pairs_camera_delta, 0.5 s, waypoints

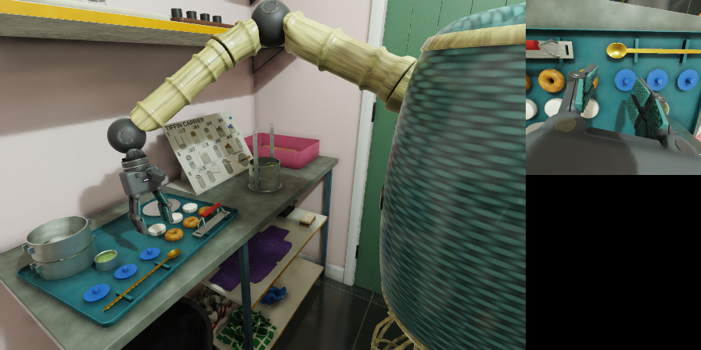R -290 124 734, 19 95 24, -68 30 -67, 59. Base. Camera 471, -3 -93 -37

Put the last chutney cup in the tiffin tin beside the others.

position x=-93 y=+48 z=-64 rotation rx=-2.4 ry=-8.6 rz=-4.3 | base forward=+0 left=+0 turn_left=+0.0
